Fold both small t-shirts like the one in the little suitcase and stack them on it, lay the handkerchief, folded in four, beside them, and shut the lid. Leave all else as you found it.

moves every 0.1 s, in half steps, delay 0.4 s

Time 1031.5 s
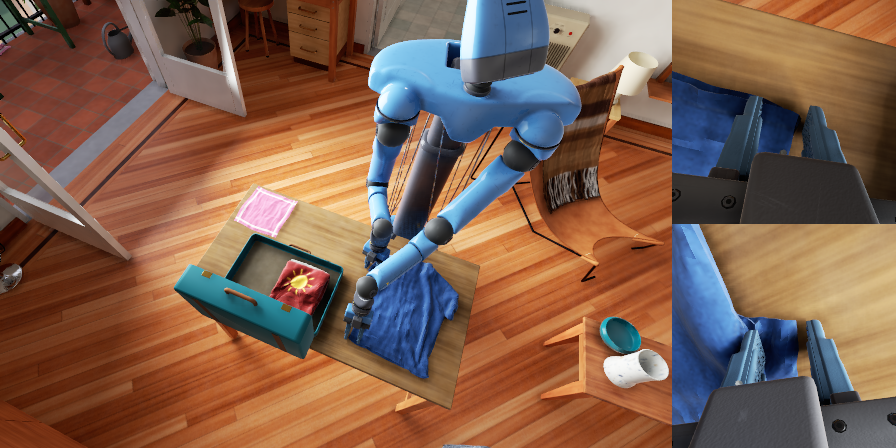C558 R550827399495597475419510557037e556797488 L529826328484583447405502531036e600759405

R507504495 L505502497
R507502495498500499490 L505502497500500500495
R508502494498500499490 L507502495
R505502494498500499497 L507500495500500500495
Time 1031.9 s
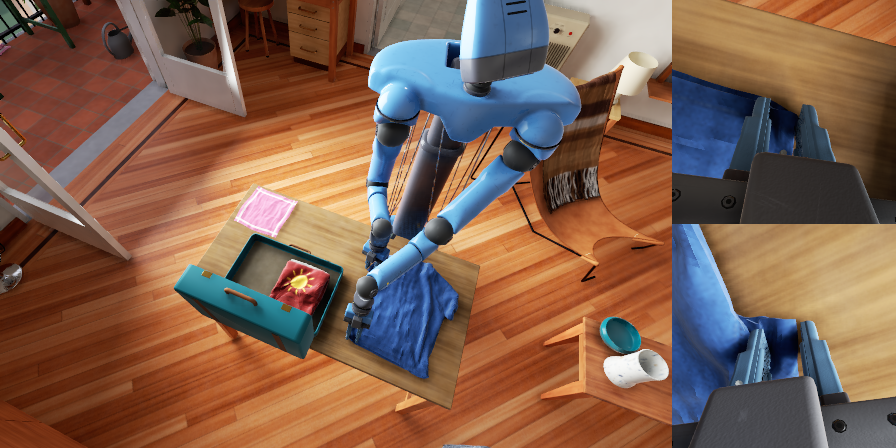C558 R550827399495597476419510558028e557798488 L529826328484584448405501531024e601760405

R504502495 L505502497
R504502495500500500493 L505502497500500500494
R504502495500500500493 L505500497501500498495
R504502495 L505502497
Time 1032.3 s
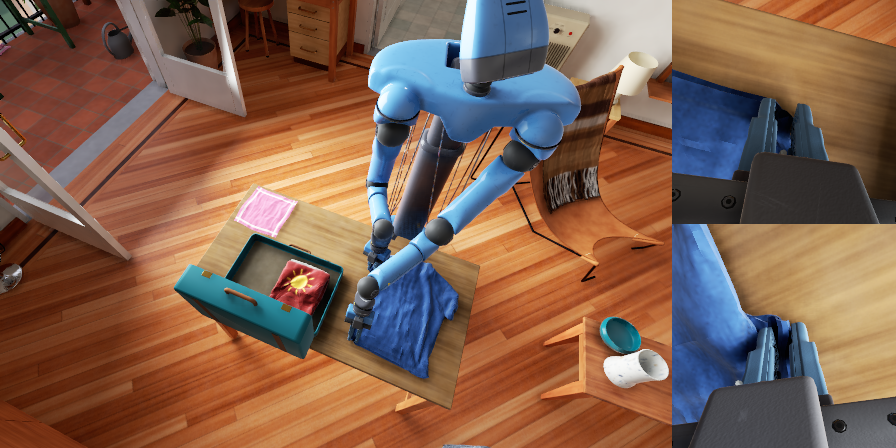C558 R551827398495597476419510558014e556798487 L530826328484584447405501531016e602761405

R504502498500500500495 L505502497
R504502498 L505500497
R501502498
hold
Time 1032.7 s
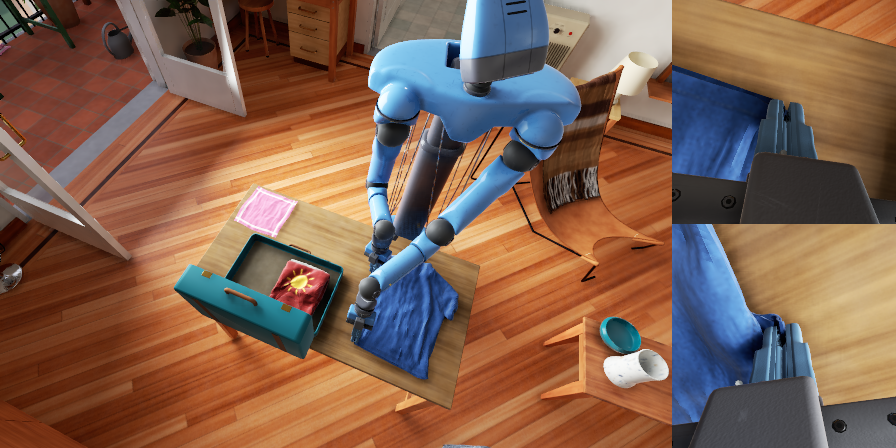C558 R552827397495597476419510557005e556798487 L531826327485584448405502531004e602761405

hold
R490496505500508497500
R482488509501514496500
R480484512500518497500
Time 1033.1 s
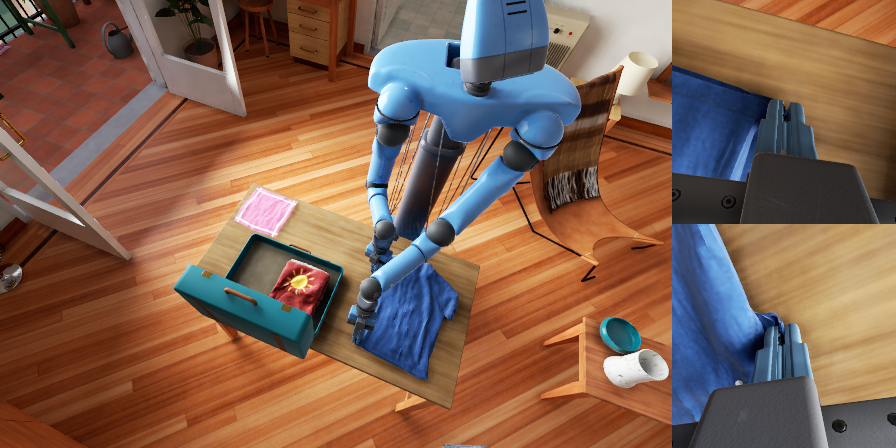C558 R552827397495597475419511558003e556798486 L532826327485584448405502531004e603762405

R480486512498518496500
R478492513498516496500
R480496512500514497500
R483500511500514497500
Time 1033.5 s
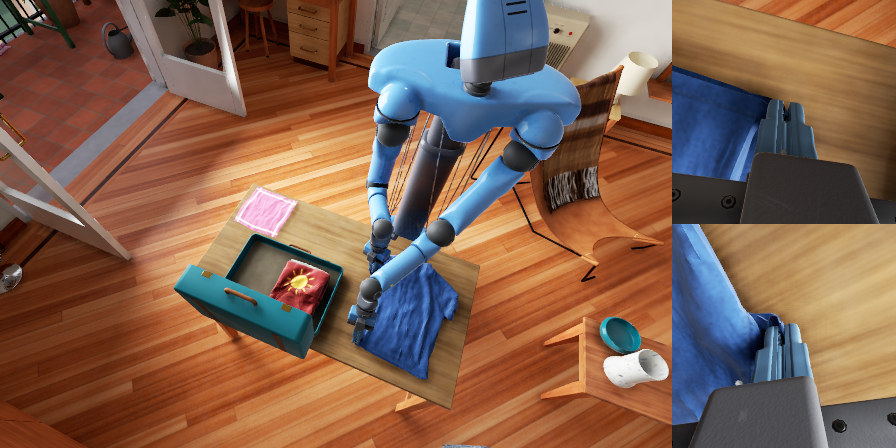C558 R550825398496597476423512563003e556798486 L532826326485584448405502531004e603762405

R483500511500514497500
R480500512500512497500
R480502512500512497500
R481502513500514497500
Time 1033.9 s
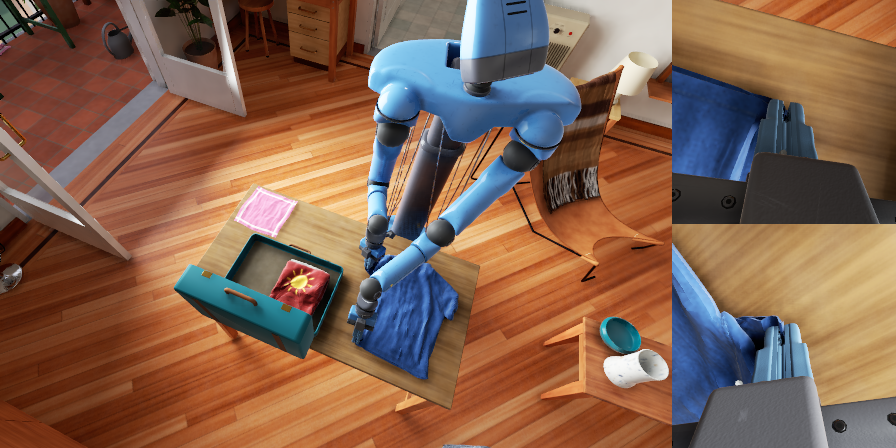C558 R546824401496597475432515572003e558797488 L532826327485584448405502531004e603762405

R483500511500514497500
R489500507
hold
hold
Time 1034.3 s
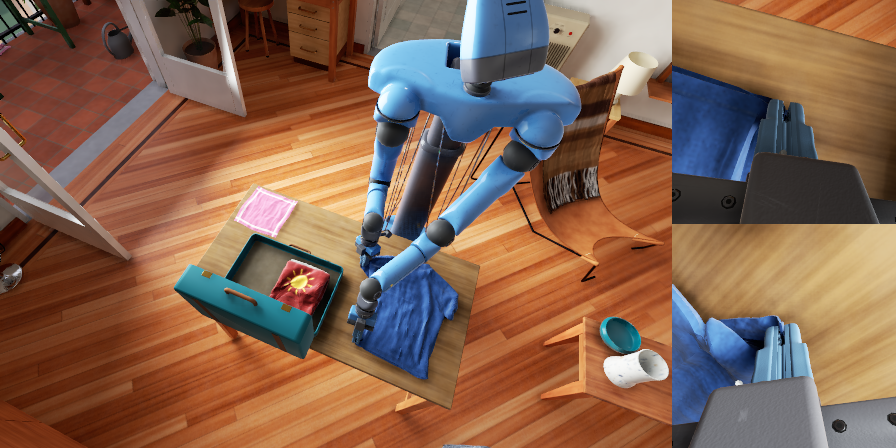C558 R541824404496597476440517578003e559797490 L532826326485584448405502531004e603762405

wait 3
R501486498495494493500 L501496498503502503500
R504472498490488487500 L501490498505504504500
R508468496489484485500 L503486500506506505500
R511466493488482487500 L503486500506506505500
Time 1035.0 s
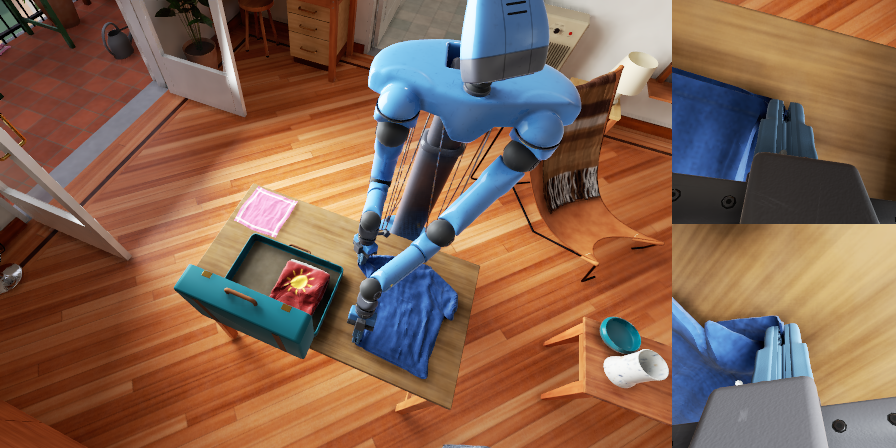C558 R539824405495597476444518581003e560797491 L532826326485584448405502531004e603762405

R515464492488482487500 L504486498506504505500
R522462490488482487500 L505486497508504506500
R529462488486482488500 L508488496508506506500
R536464486486480488500 L511488496508506506500
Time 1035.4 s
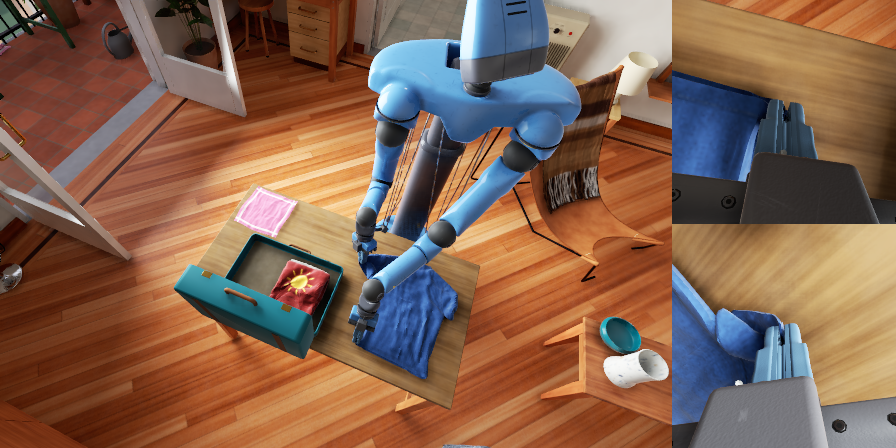C558 R540820404505595470439527575003e562797490 L532824326481585451406498533004e605764405

R541466482486480491500 L512488495508504506500
R546468479487480494500 L512488495509504508500
R553472477488482495500 L515490494509504508500
R558478475488482498500 L518492494508504506500
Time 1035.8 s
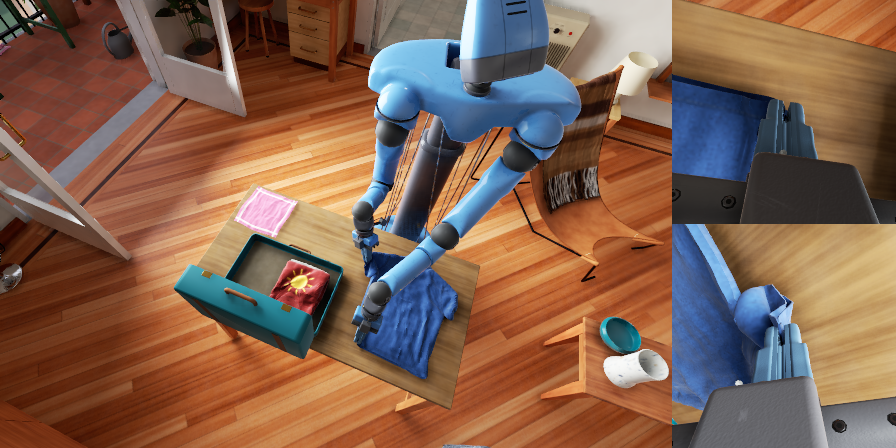C558 R545811402518591462432539562003e562797488 L533821326475587457407492537004e608766404

R562484473489482501500 L518494494508506506500
R563490475492484504500 L516494493506506508500
R563498475493484505500 L516496493506504508500
R564504473494484508500 L519500493508504506500
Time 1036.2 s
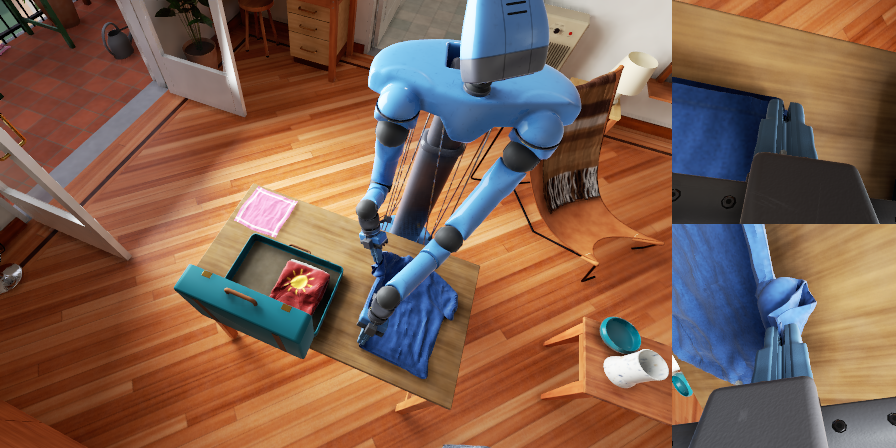C558 R555804397528586457426548548003e560798486 L536819324469588463409485539004e612767402

R562510473495486512500 L518504494506504505500
R558516475497488513500 L518504494506504505500
R552524479498488514500 L515506494506504505500
R548526480500490516500 L514506493506502505500
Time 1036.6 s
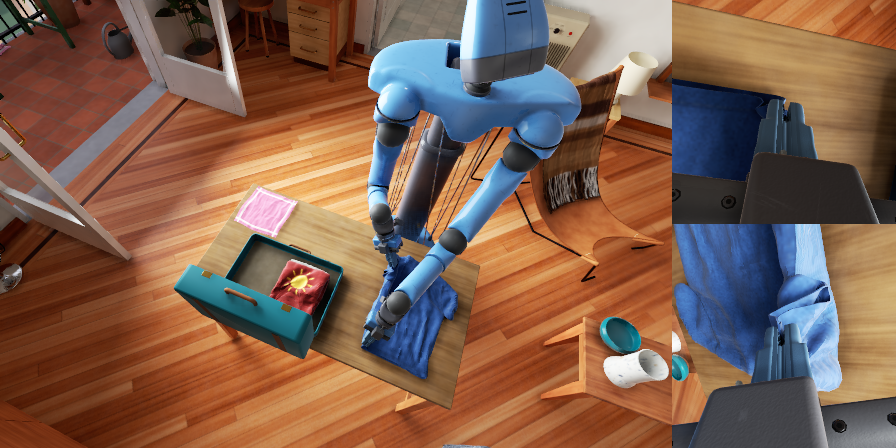C558 R569802391532584456420548534003e557798483 L540818323463588469412477541004e616769400

R543530484502490520500 L511508496506502505500
R539534485503490521500 L510508498505502504500
R530536489506492521500 L510510498505502504500
R523536491506494521500 L507510498503502505500
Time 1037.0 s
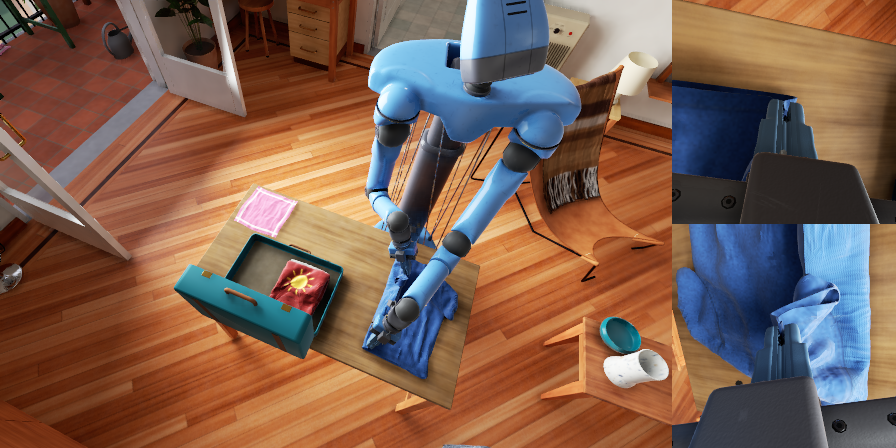C558 R582806386527586457412540525003e555799478 L544819322459587475414472543004e619770398

R518536494508494522500 L505510497502502504500
R512534495509494521500 L504510498503502503500
R508532496507496519500 L501508498503502503500
R506528500509496518500 L500506500
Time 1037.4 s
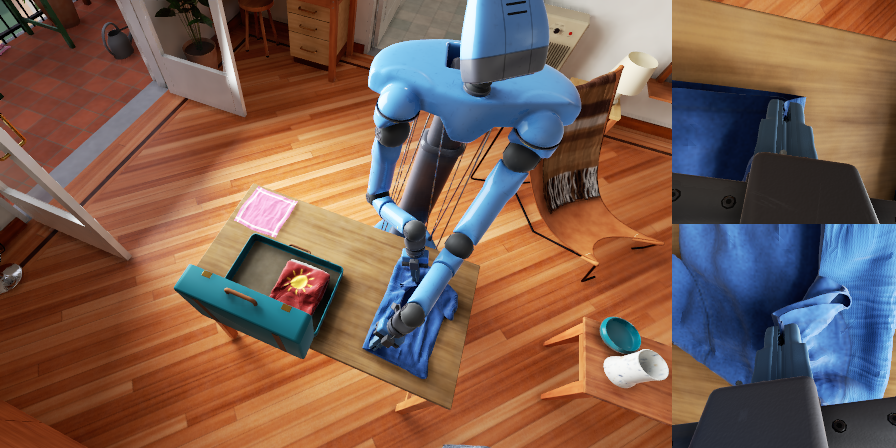C558 R591814382516591461405525520003e557799471 L546821321455587479416467543004e621770397

R503516500507498511500 L502504501
hold
hold
hold
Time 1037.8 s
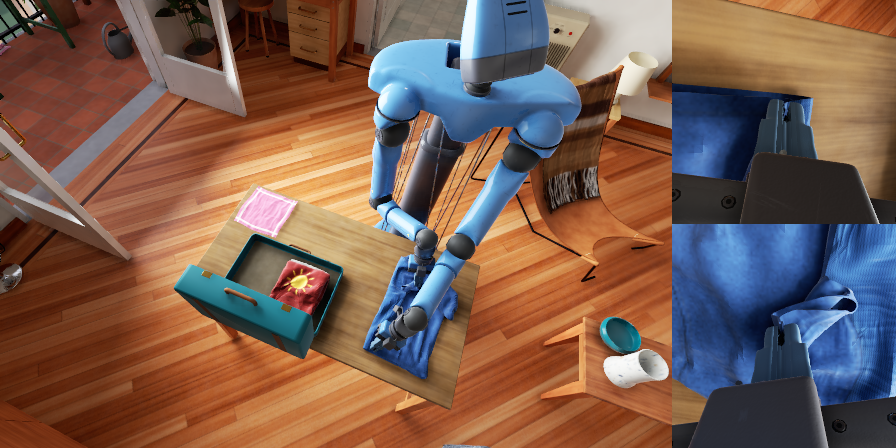C558 R594822381503594467402509517003e559798466 L547823320453586482417464543004e622770396

R499500502499498502500
hold
R500498500500500500500
hold
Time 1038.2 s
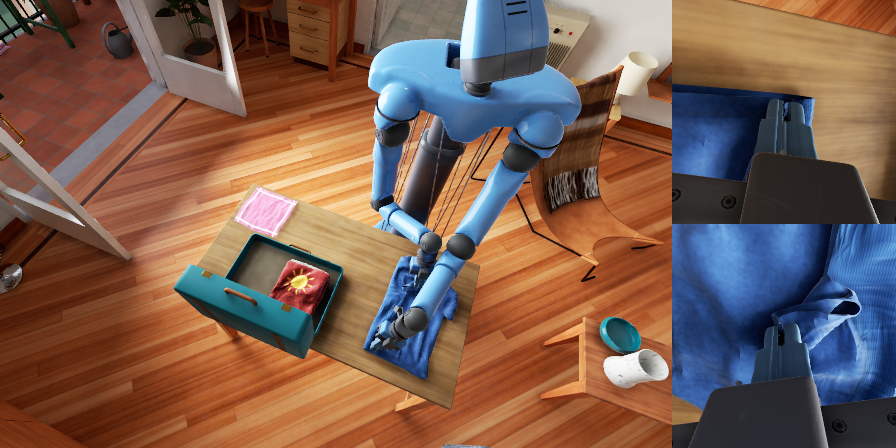C558 R594824381498595470401504516003e561798464 L547824320453586482418464543004e622770396

R501500498498500499514 L501500498502500501513
R507500498498498496500 L507498498
R510498498498498493515 L510498498500500500514
R507496498498498493500 L507500498
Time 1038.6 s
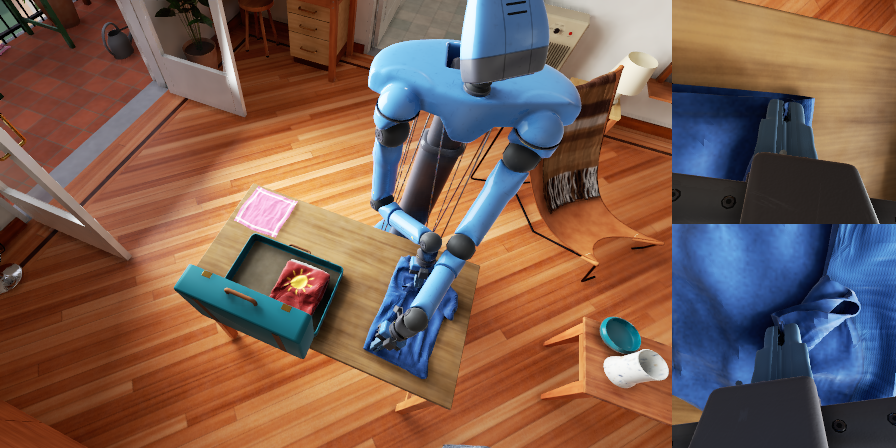C558 R594824381498595469401503516003e560798464 L547824320453586482417464543004e622770396

R504498498498498496512 L505500497
R504498498498498496500 L504500498
R507498498498500496500 L507500498
R511498493498500493500 L515500494
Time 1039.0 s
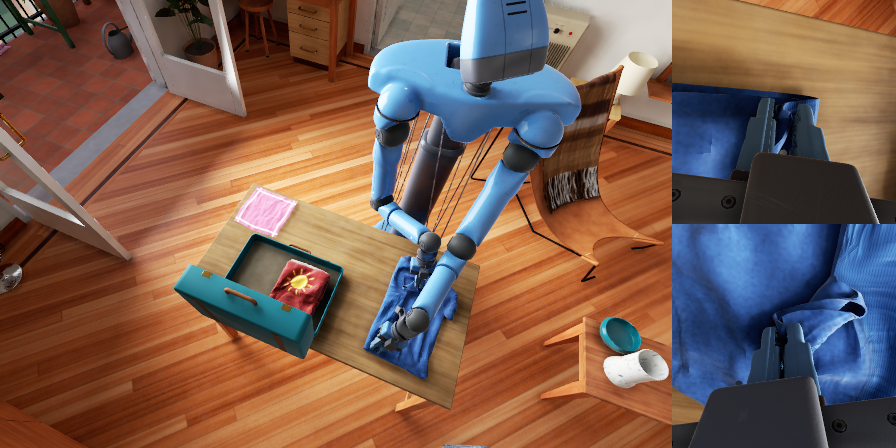C558 R595824380502595468401507515015e560798465 L549824320452586482418463543018e623770396

R516500490496500492500 L522498492
R519500490496500492500 L523498491
R519498490496500492500 L523500491
R519498490498500490500 L522500492
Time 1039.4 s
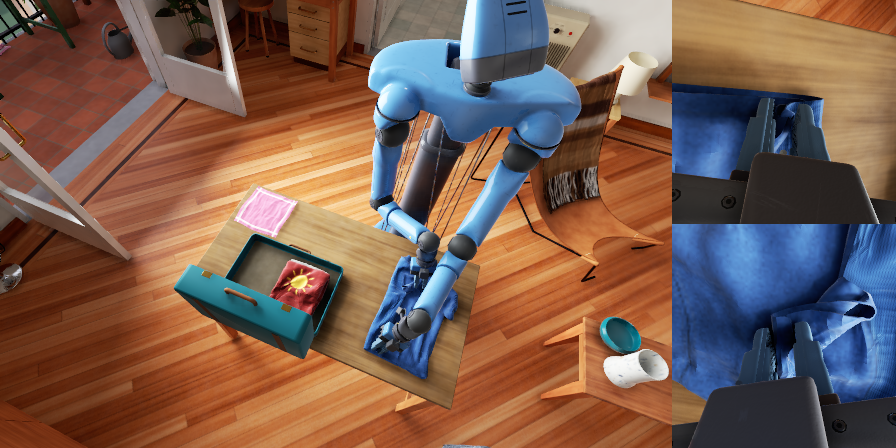C558 R597823380506594467402511514020e560798465 L550824319452586482418463543018e623770395

R514490493496500492503 L525492492498500499504
R501472496494502495500 L529470493496500499500
R493456499493502496507 L532452496496498499508
R489450501493502496500 L535446496494498498500
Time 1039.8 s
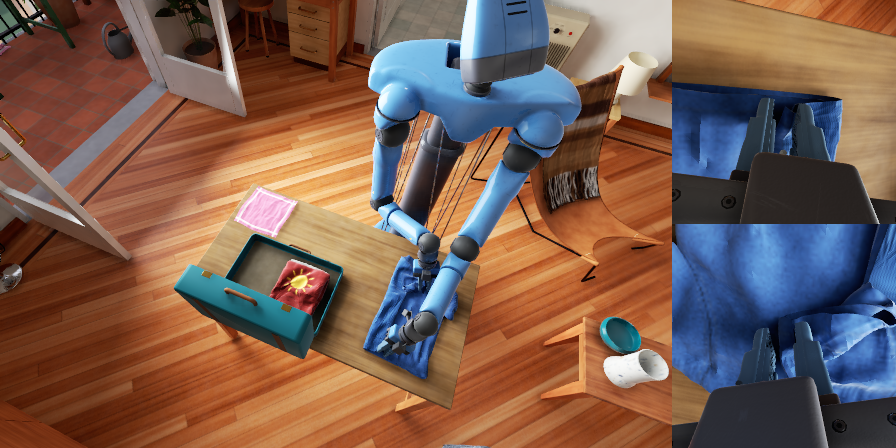C558 R601823377512593464403518514020e560798465 L555824317452586482418463543018e626772395

R492460501494502498500 L528456495
R496480499 L513478498498500499500
R498494499 L503494500
L500500500
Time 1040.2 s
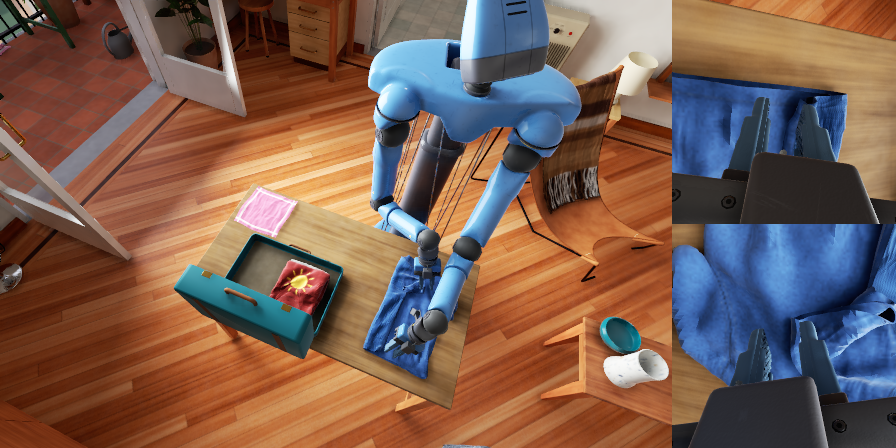C558 R601816376515590460404522514027e560798464 L562816316453586479417465544026e629774396

hold
hold
hold
hold
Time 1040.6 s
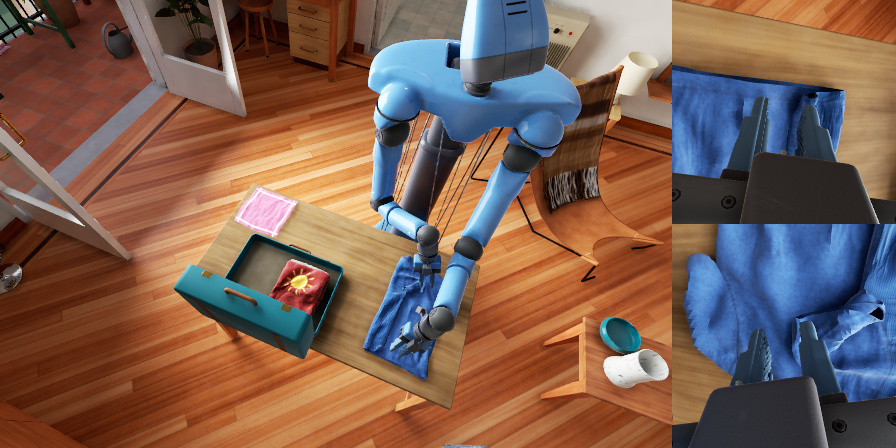C558 R600812376516590458404523514027e560798464 L565812315454586478417467544026e631775397

R486494483499502502503 L532494509498498499503
R472490466496506505505 L565490516497496497506
R467488462496506507500 L577490518497496497500
R467488462496506507508 L575488519498496496506
R468486460496506507500 L575488519498496496500
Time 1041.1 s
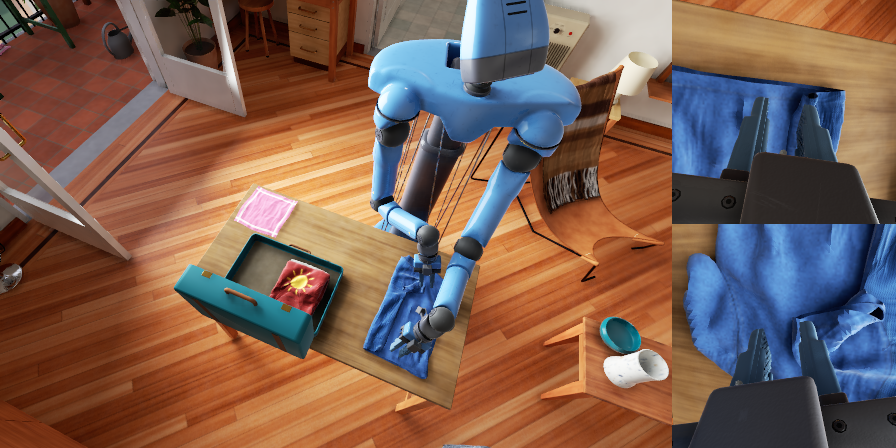C558 R599812376515589458404523514027e560798464 L566812315454586478417467544026e631775397

R467488462495506509503 L574488518498496496503
R467488462495508509500 L574490518498496496500
R467488462496506507503 L574490518497496497503
R472488458495506506500 L570492522497498497500
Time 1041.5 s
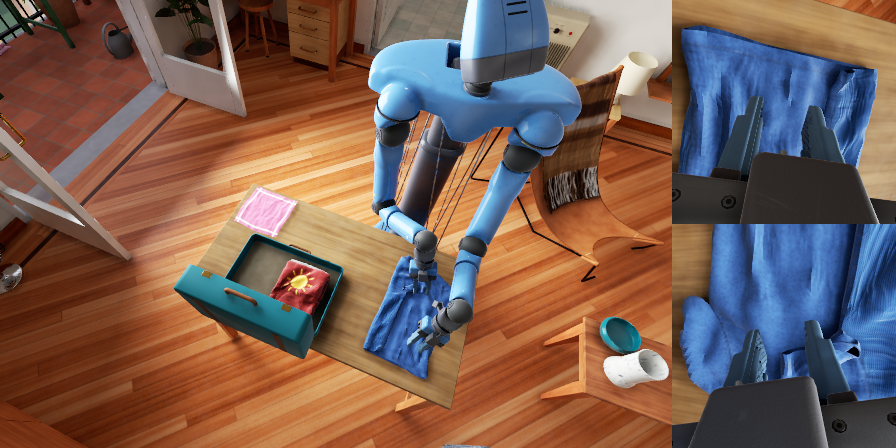C558 R592809367509589455404519518035e561797459 L582809319457586474414470542034e639782403

R479494454495506506500 L565494529498498496500
R489500448496506507500 L556500536501496493500
R498504443499506507500 L548506546505494491503
R508508438501506508500 L540512555506494490500
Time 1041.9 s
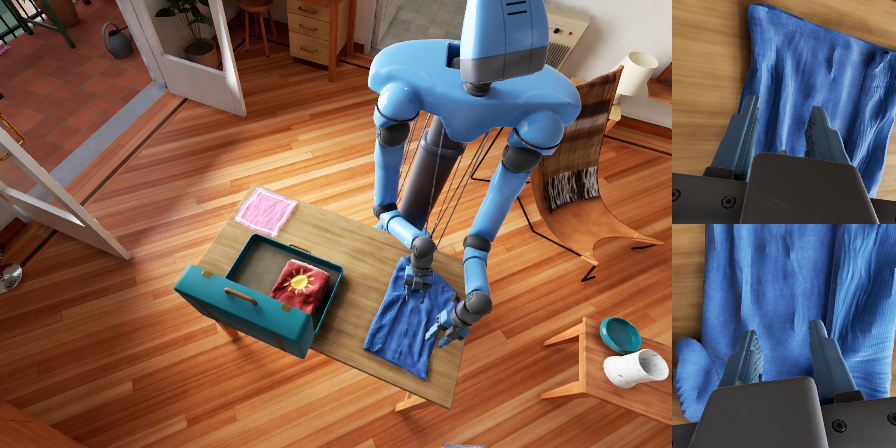C558 R584807358502588452403514522040e562796453 L599807323460587471412473540040e646788409

R514512436499506507500 L535514558506496490500
R516514435499506507500 L533514560506496490500
R516512435499504507500 L533514560506494490503
R517512433499504507500 L533514560506494490500
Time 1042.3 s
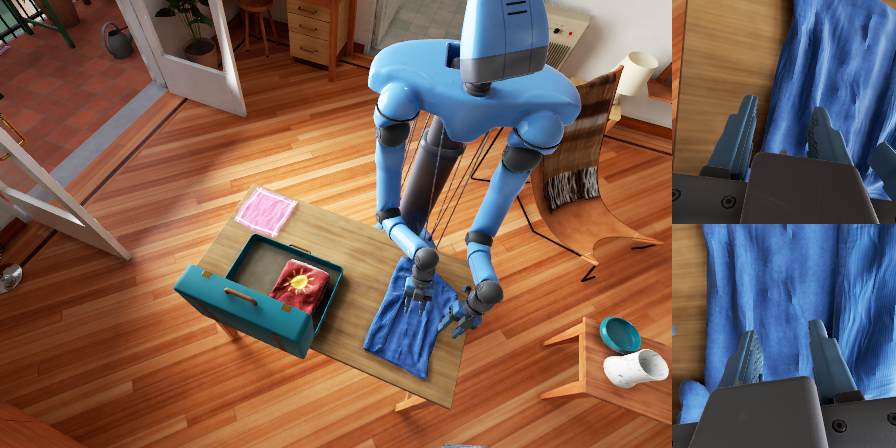C558 R583807346495587451404509526040e565794444 L611807332465589471410477537043e651792416

R517514433500506506500 L533514560506496490500
R516512435500506506500 L535514561506496490500
R514512434499504507500 L533514560505496491504
R516514435499504507500 L533514560505494491500
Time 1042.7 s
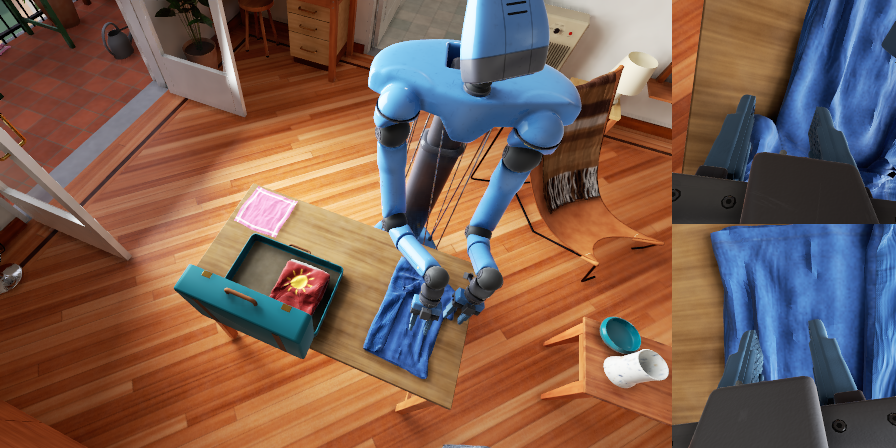C558 R586810331488586451405503530040e569788432 L619810346474593473407483532046e654795426

R516512435499504507500 L532512556505496491500
R517512433498506506500 L520506535505498494500
R516512438499506504500
R508508462500502503500
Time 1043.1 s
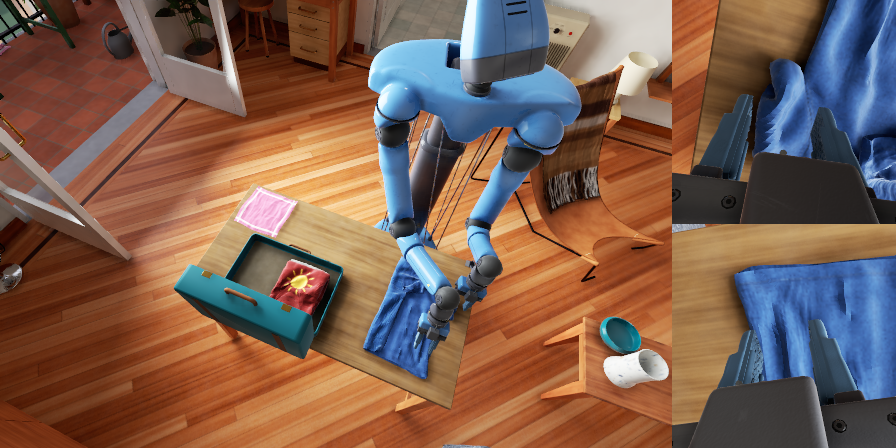C558 R589814316481586453406498534040e574779420 L627813359481595476405488528050e657798437

L500502497500500500500
R502500501 L500500500
hold
hold
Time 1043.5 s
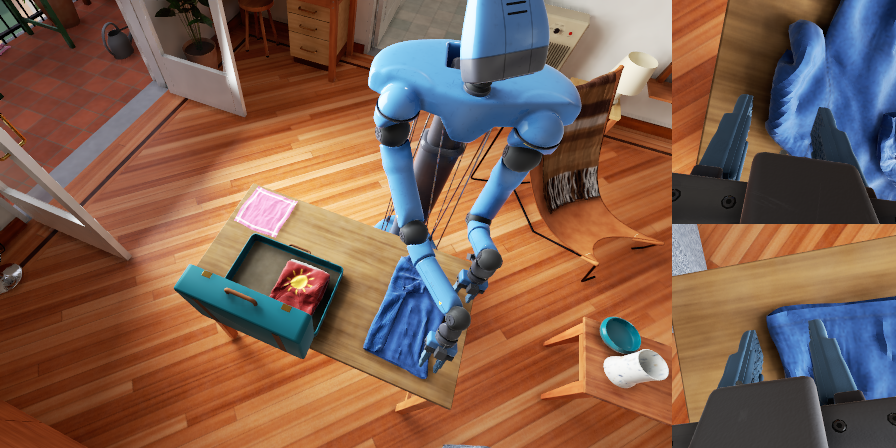C558 R592816302475585453408494538040e580764406 L630815365485596478404491526050e659799444

hold
R497514497 L497518500503500500500
R491526498500500500497 L494538500504500501500
R490530499 L493542502504500501500
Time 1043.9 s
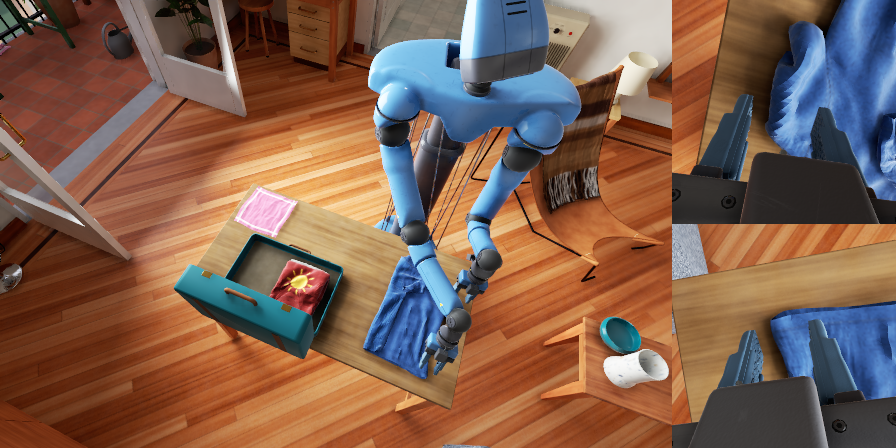C558 R592816302475585453408494538040e580762405 L630815365485596478404491526050e659799444

R491528498 L495538503503500500500
R494522498 L496528502503500500500
R498516499 L500518500
R500512500 L500512500
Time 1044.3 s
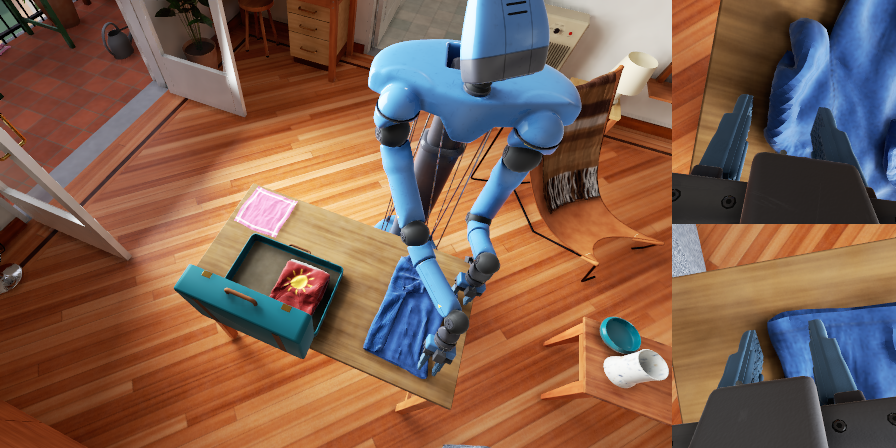C558 R591820302475585453408494538040e580762404 L630820365485597480404490526050e659799445

R502510501 L500510500
R502506501 L500506500
hold
hold
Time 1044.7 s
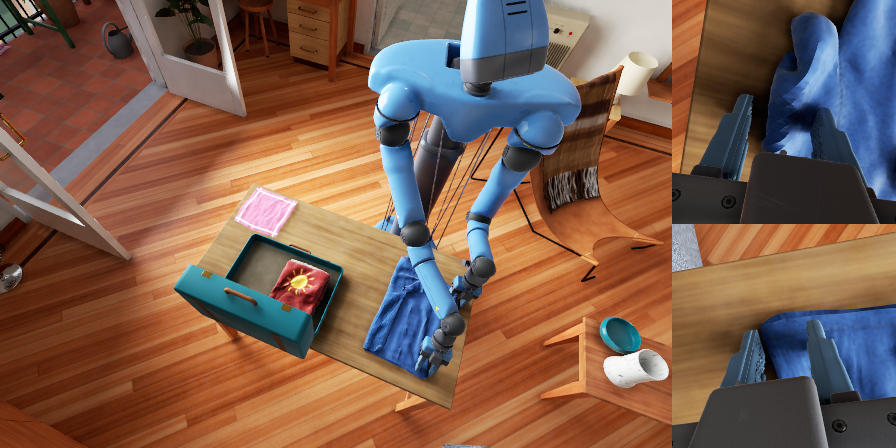C558 R590825301475585453408494538037e580761403 L629826365485597482404490526050e660799446

R500502500500500500497 L500502500500500500493
R500502500500500500495
hold
hold
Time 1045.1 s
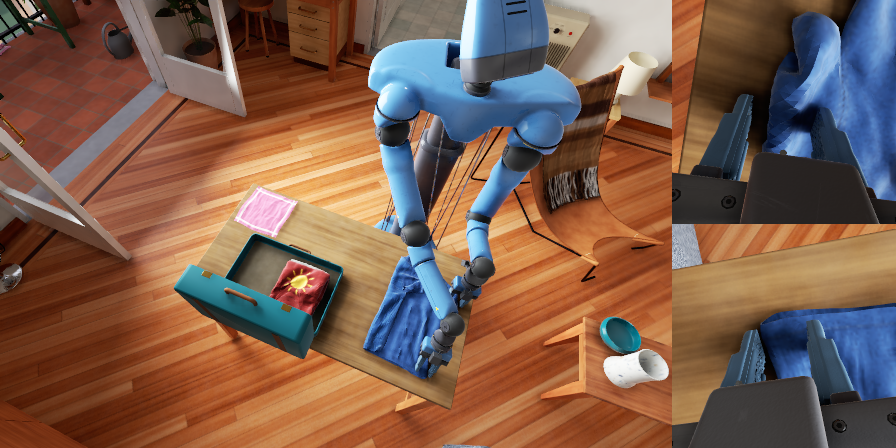C558 R590826301475585453408494538037e580760403 L629827365485597482404490526050e660799447

R499502502500500500496 L499502502502500501494
R496502502 L496502502
R496502502500500500496 L493502502500500500494
R495502503 L492502504
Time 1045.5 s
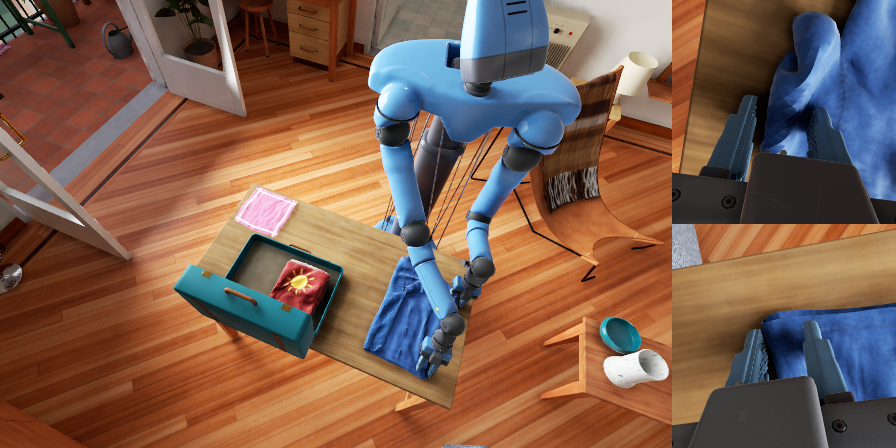C558 R591826301475585453408494538032e580761403 L629827365485597482404491526043e660799447

R493502502500500500495 L492500504500500500490
R493502502 L492500504502500501490
R493502502501500498497 L493500502502500501495
R493502502 L493500502
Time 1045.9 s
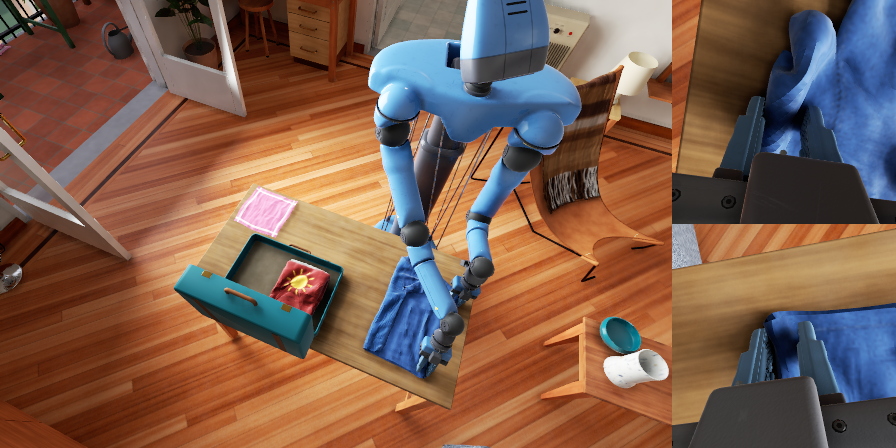C558 R590826302475584453408494538024e579761404 L628827366486597482404491526032e660799447

R493502502500500500495 L493500502500500500493
R495502503 L493500502
R495502503502500501494 L495502503500500500495
R493504502502500501494 L495502503500500500495
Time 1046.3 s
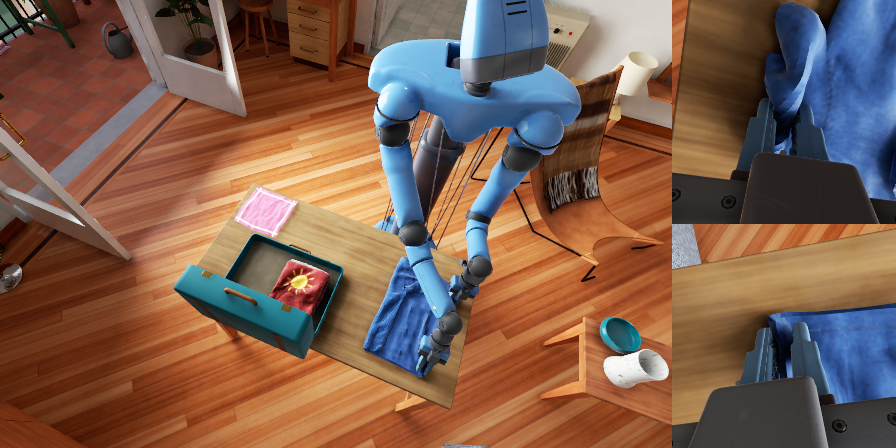C558 R589826302475585453408494538016e579763404 L627827366485597482404490526017e660799447

R494504500500500500500 L493500502
R496502502 L493502502
R495504503 L493502502
hold
